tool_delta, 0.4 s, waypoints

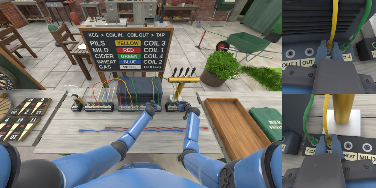R 335 770 528, -20 60 77, 97 0 26, 15. L 109 768 529, 21 61 77, 97 0 -26, 15. Base. Head 0 50. Camera 877, 0 77 64, 100 0 0

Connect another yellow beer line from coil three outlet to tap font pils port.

R496500505500501501485 L493500505500501500485 B500500500 E500500
